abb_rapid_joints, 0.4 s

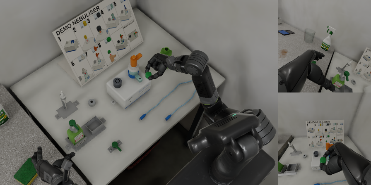R joints 25 19 3 131 32 -103 53, 448 -205 258, 22 54 -81, 93 -37 0, 9, tips 15 30 124, 15 64 125, 7 44 63, -10 42 57, -22 41 51. L joints 0 29 11 136 30 -71 76, 439 262 232, 53 -63 -57, -77 -64 0, 96, tips 15 12 123, 21 -106 124, 4 -106 125, -13 -107 122, -28 -104 102. Torso joints 397. Base. Camera -25 366 1322, 35 -39 -85, -69 -73 5
T_ROB_R: MoveAbsJ [24.9,19.1,2.8,130.6,31.6,-103.2,53.5], vmax, fine, tool0;
T_ROB_R: g_MoveTo 8.9;
T_ROB_R: Set_thumb [14.9,30.2,124.0];
T_ROB_R: Set_index [15.1,63.7,125.0];
T_ROB_R: Set_middle [7.0,44.4,63.2];
T_ROB_R: Set_ring [-10.2,41.5,56.6];
T_ROB_R: Set_little [-21.6,40.8,51.4];
T_ROB_L: MoveAbsJ [-0.1,29.5,10.5,135.9,30.4,-71.4,76.3], vmax, fine, tool0;
T_ROB_L: g_MoveTo 96.0;
T_ROB_L: Set_thumb [15.0,12.0,123.1];
T_ROB_L: Set_index [21.1,-105.7,124.2];
T_ROB_L: Set_middle [4.0,-106.2,125.3];
T_ROB_L: Set_ring [-12.5,-106.9,121.5];
T_ROB_L: Set_little [-28.1,-104.4,102.2];
Set_torso [397.3];
Set_base [0.0,0.0,0.0];

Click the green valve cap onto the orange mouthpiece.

T_ROB_R: MoveAbsJ [34.6,18.4,-1.2,111.6,23.4,-94.6,53.3], vmax, fine, tool0;
T_ROB_R: g_MoveTo 0.0;
T_ROB_R: Set_thumb [16.9,49.2,117.2];
T_ROB_R: Set_index [18.8,45.0,118.1];
T_ROB_R: Set_middle [7.0,44.6,62.8];
T_ROB_R: Set_ring [-10.2,43.5,55.6];
T_ROB_R: Set_little [-21.3,41.0,51.2];
T_ROB_L: MoveAbsJ [-0.2,29.5,10.6,135.9,30.5,-71.3,76.3], vmax, fine, tool0;
Set_base [0.1,-0.1,0.0];
